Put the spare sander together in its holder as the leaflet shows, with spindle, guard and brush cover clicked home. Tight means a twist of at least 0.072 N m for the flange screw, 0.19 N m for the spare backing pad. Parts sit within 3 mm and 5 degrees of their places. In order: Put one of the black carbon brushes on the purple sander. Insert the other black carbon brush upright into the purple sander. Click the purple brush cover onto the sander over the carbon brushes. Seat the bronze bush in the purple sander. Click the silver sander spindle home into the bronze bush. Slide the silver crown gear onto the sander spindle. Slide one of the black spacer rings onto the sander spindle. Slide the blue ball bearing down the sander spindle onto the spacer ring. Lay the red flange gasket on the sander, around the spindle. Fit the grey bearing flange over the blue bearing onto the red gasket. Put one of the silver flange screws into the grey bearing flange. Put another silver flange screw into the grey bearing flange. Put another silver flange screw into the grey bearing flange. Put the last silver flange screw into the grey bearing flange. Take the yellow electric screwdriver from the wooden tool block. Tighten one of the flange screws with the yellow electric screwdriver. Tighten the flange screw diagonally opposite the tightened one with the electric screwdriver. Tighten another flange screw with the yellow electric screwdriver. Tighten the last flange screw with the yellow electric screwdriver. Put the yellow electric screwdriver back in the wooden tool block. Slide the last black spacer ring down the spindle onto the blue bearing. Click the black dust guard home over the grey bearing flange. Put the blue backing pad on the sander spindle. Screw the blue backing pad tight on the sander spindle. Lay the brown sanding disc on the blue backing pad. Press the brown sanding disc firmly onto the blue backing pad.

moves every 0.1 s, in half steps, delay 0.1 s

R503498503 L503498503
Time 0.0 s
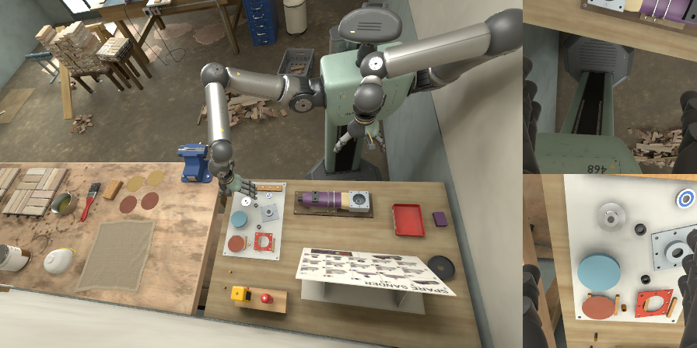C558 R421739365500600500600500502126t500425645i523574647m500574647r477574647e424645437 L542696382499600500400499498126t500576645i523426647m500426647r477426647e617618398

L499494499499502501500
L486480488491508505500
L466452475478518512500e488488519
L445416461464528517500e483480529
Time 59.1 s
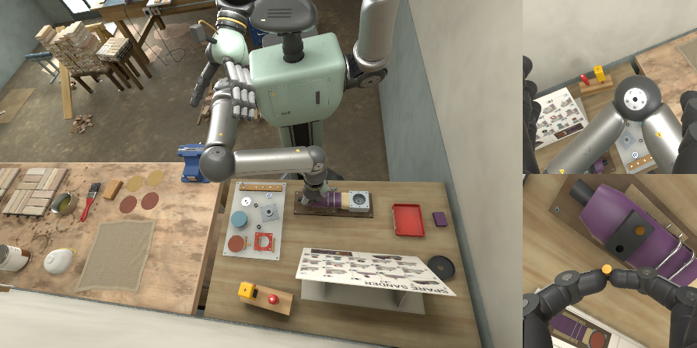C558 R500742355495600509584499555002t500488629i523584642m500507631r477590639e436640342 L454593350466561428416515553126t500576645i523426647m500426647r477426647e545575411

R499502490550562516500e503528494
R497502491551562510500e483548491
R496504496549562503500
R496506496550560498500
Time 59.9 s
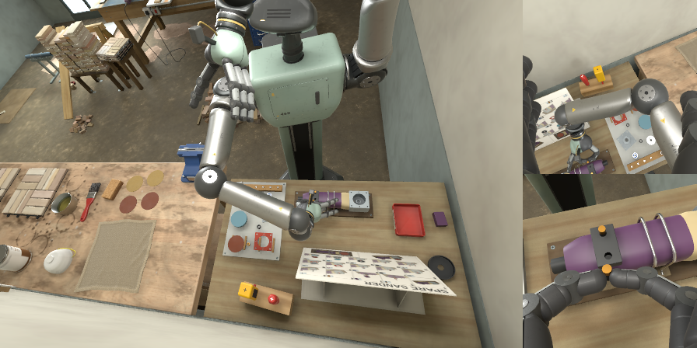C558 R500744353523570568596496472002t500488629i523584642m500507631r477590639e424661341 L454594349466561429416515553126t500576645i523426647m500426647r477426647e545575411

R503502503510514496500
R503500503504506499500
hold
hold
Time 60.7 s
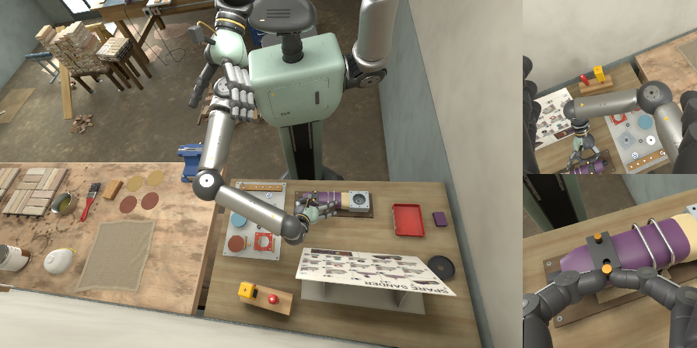C558 R500745354532560573593496462002t500488629i523584642m500507631r477590639e419667342 L453594349466561429416515553126t500576645i523426647m500426647r477426647e545575411

R510510523507490502500
R507506513
R503502506501498499500
hold
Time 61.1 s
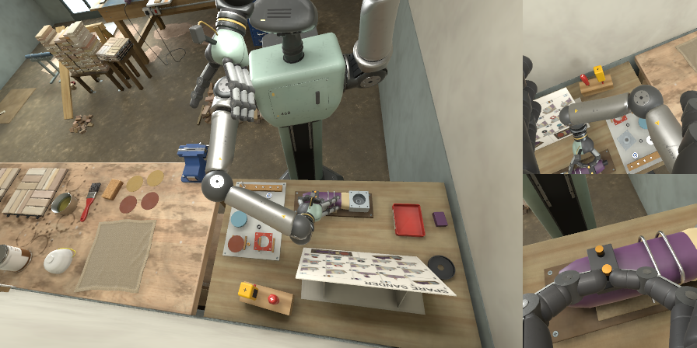C558 R502747358527557578595499468002t500488629i523584642m500507631r477590639e426669341 L454594349466561429416515553126t500576645i523426647m500426647r477426647e545575411

hold
R500498503
hold
R501500501
R501502501
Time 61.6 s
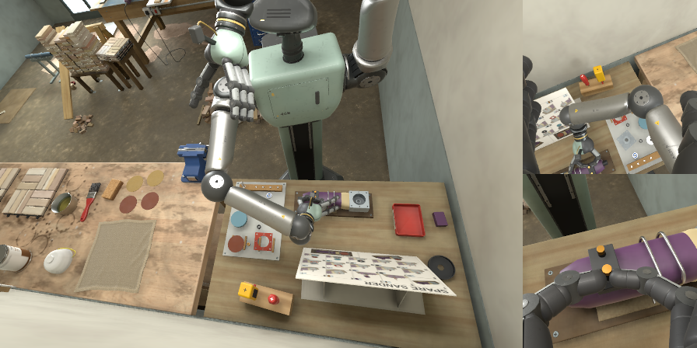C558 R501747358528556578595498468002t500488629i523584642m500507631r477590639e426669341 L454594349466561429416515553126t500576645i523426647m500426647r477426647e545575411

R500504503
R500504503
R500504503
R503504503
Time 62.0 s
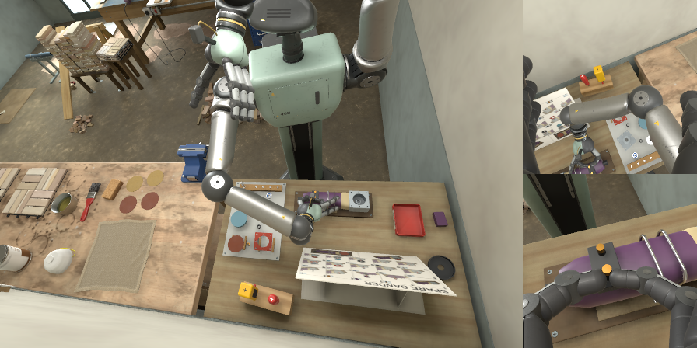C558 R501748358528556578595498468002t500488629i523584642m500507631r477590639e426669341 L454594349466561429416515553126t500576645i523426647m500426647r477426647e545575411

R503504503
R501504501
R500504503t500503499i500499500m500494496
hold
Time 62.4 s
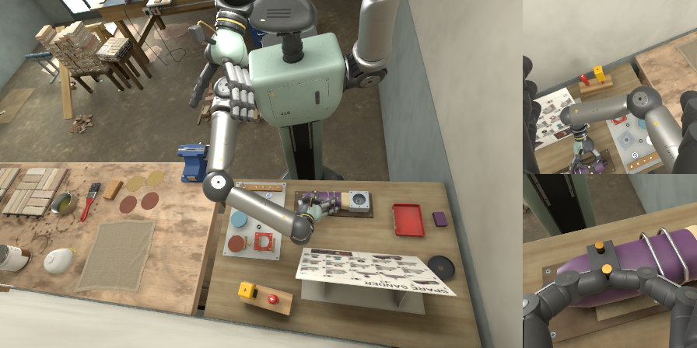C558 R502749358528556578595498468002t500488629i523584642m500507631r477590639e426670341 L454594349466561429416515553126t500576645i523426647m500426647r477426647e545575411

hold
R501498501i500499501
hold
Rt500502499i500499500m500497498
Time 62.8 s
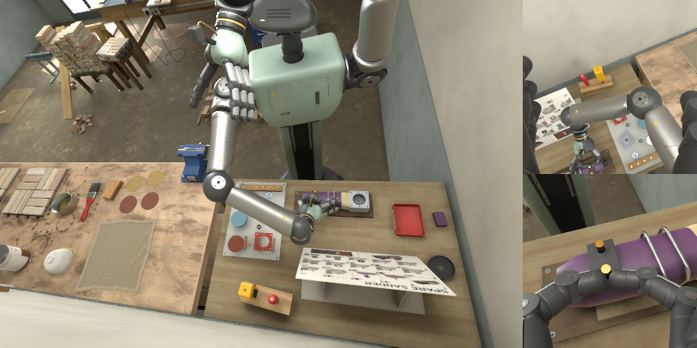C558 R501749358528556578595498468002t500488630i523583642m500507630r477590639e426670341 L454594349466561429416515553126t500576645i523426647m500426647r477426647e545575411

Rt500500499i500500499m500500501
Rt500499500i500501499m500501500
hold
Rt500498500i500502499m500502499
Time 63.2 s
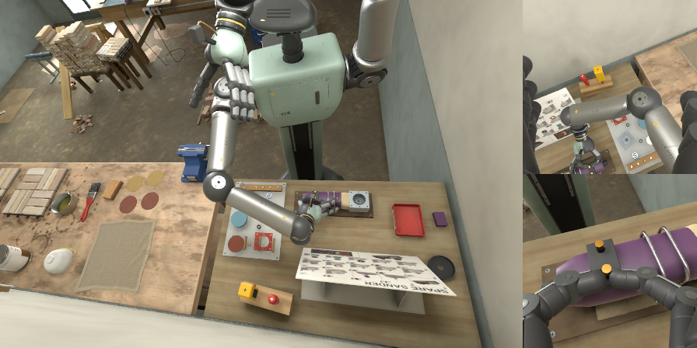C558 R502749358528556578595498468002t500488629i523582642m500507631r477590639e426670341 L454594349466561429416515553126t500576645i523426647m500426647r477426647e545575411

Rt500495500i500509495m500506500r500506495
Rt500494500i500512493m500508500r500509493
Rt500496500i500512492r500508494
Ri500511492r500506495
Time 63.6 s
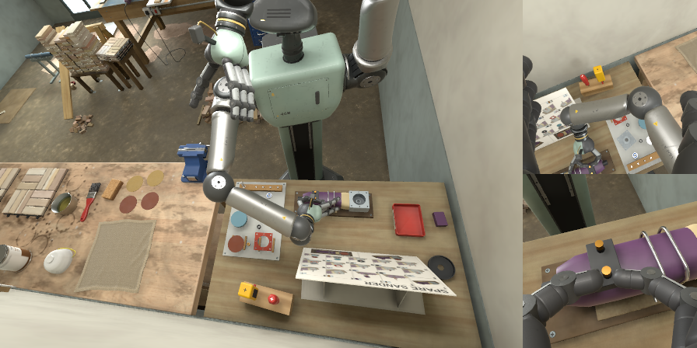C558 R502749358528556578595498468010t500484629i523590639m500512630r477592638e427670341 L454594349466561429416515553126t500576645i523426647m500426647r477426647e545575411

Ri500508493r500504497
R500488503i500506495r500505495
R500470503
R504448502494490503500e514454492
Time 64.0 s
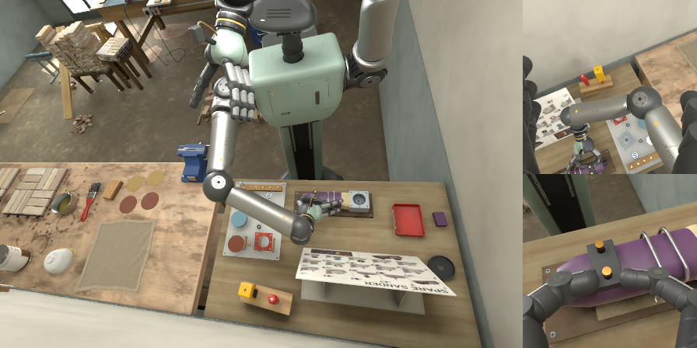C558 R501748358528556578595498468016t500482629i523601631m500516630r477599633e426670341 L454594349466561429416515553126t500576645i523426647m500426647r477426647e545575411

R511430498486474505500e553410492
R522428491476460503500e593380498 Le500500497
R533440486467448503500
R539456480466444502500r500501500
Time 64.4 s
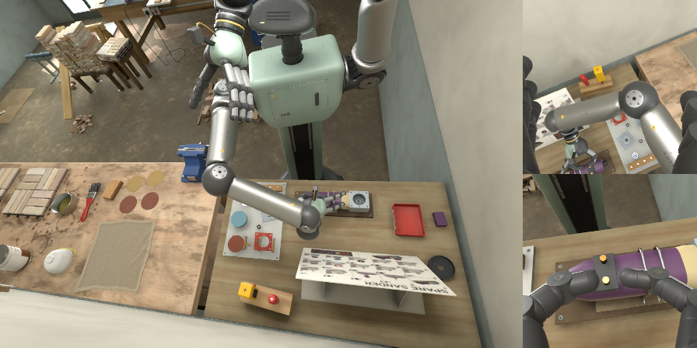C558 R502737357517562576598498480016t500482629i523602629m500516630r477602629e435653340 L453594349466561429416515553126t500576645i523426647m500426647r477426647e545576411

R539468480469444499500
R533476480475456496500
R528484483480470496500
R517490487489480497500
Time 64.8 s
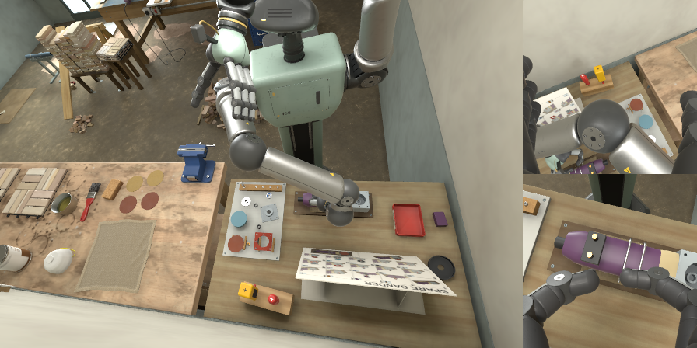C558 R511729352488580559597498524016t500482629i523602629m500516630r477603629e460634347 L454594350466561428416514553126t500576645i523426647m500426647r477426647e545575411

R506496495496492498500
hold
hold
hold
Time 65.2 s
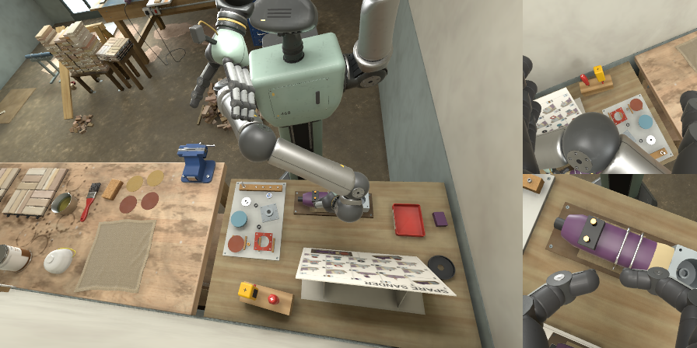C558 R513728350484583553595498532016t500482629i523602629m500516630r477603629e466632350 L454594349466561429416515553126t500576645i523426647m500426647r477426647e545575411

hold
R498498504
R497500506
hold
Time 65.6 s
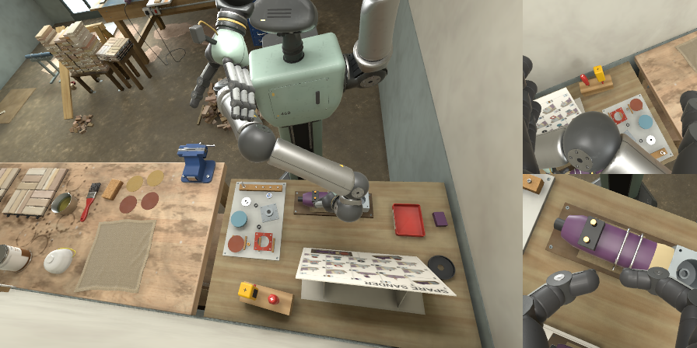C558 R513727350484583553595498532016t500482629i523602629m500516630r477603629e466632350 L454594349466561429416515553126t500576645i523426647m500426647r477426647e545575411

hold
hold
B500503500
B499511500
B498522500
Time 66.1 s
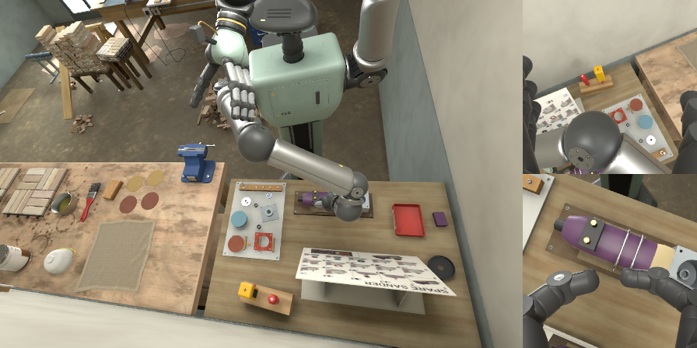C558 R513728350484583553595497532016t500482629i523602629m500516630r477603629e466632350 L454594349466561429416515553126t500576645i523426647m500426647r477426647e546575411

B496533500
B495543500
B494552500
B494558499
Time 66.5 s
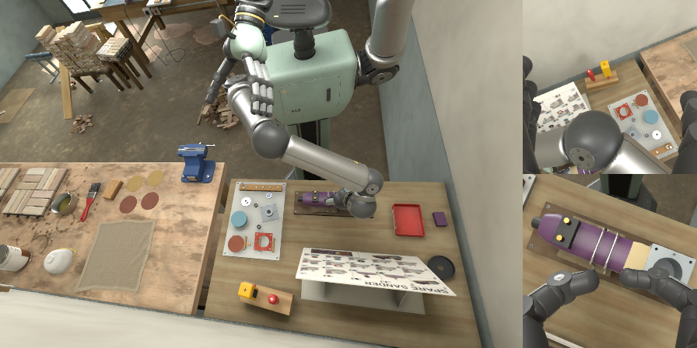C558 R525728352484583553595497532016t500482629i523602629m500516630r477603629e479632353 L466594352466561428416515553126t500576645i523426647m500426647r477426647e559575413

B494561499
B493563500
B493562500
B493560500
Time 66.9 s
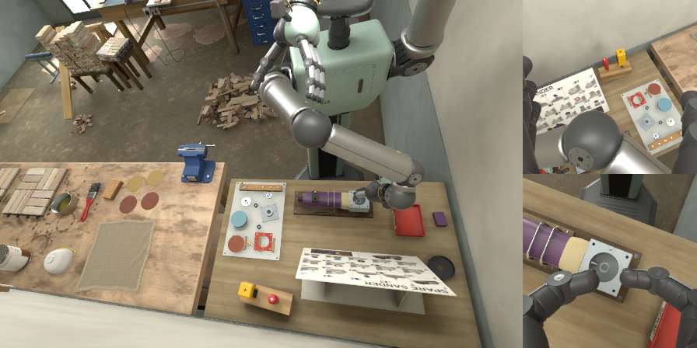C558 R552728357484583553595498532016t500482629i523602629m500516630r477603629e505632357 L493594356465561429416515553126t500576645i523426647m500426647r477426647e585575417

B494555500
B495548500
B496537500
B497528500
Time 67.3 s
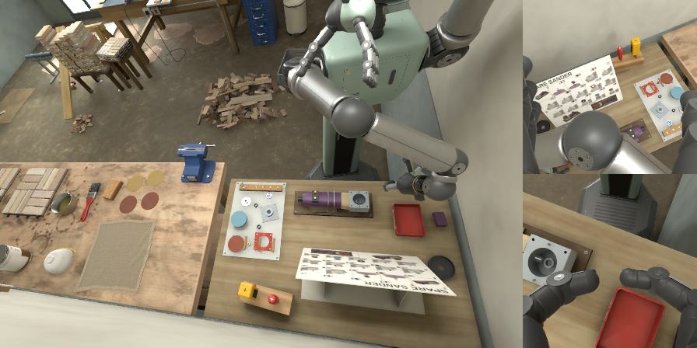C558 R577728361484583553595498532016t500482629i523602629m500516630r477603629e528632361 L518593361465561428416514553126t500576645i523426647m500426647r477426647e608575422

R490498501 B498517500
hold
hold
hold
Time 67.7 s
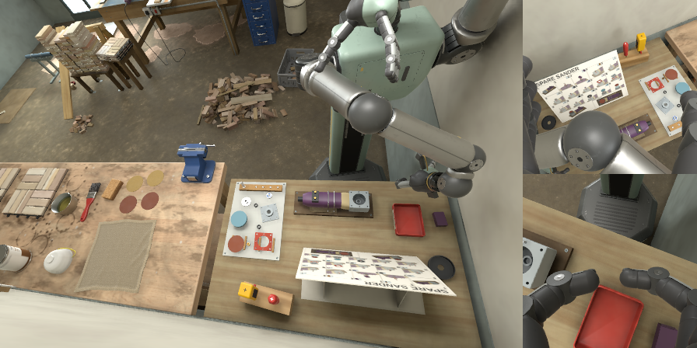C558 R584728363484583553595498532016t500482629i523602629m500516630r477603629e536632362 L526594362465561429416514553126t500576645i523426647m500426647r477426647e616575423

hold
hold
R499496479496490498500
R493494449487480495500
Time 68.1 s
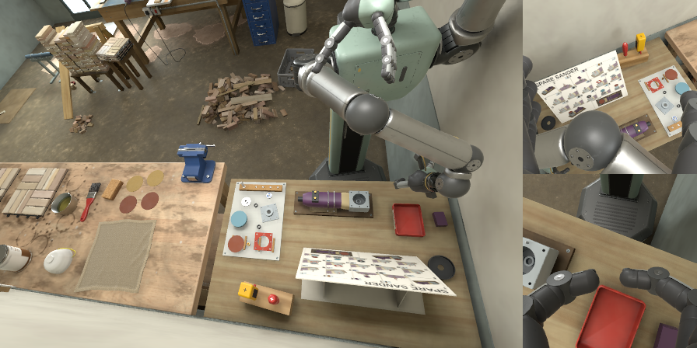C558 R583728362484583553595498532016t500482629i523602629m500516630r477603629e536632363 L524594362466561429416515553126t500576645i523426647m500426647r477426647e616575423

R499500425481466491500
R505512411475452485500
R519524414471444481500e532508514
R535532426473440476500e516524499
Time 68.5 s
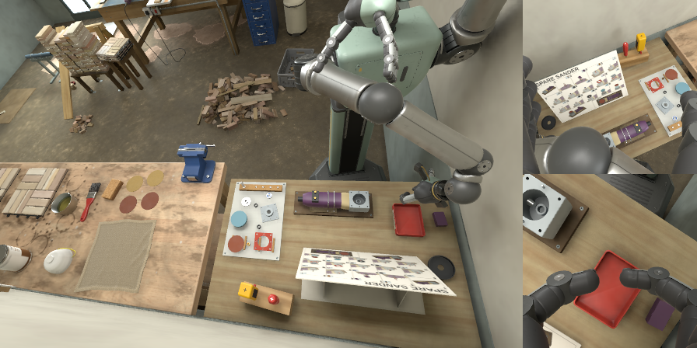C558 R583729347479590538584497555016t500482629i523602629m500516630r477603629e545629368 L525594362465561429416515553126t500576645i523426647m500426647r477426647e616575423

R552540444474438472500e500532489
R564544463477438469500e488536481
R570548484480438467500e476544474
R573548503484440465500e468546472
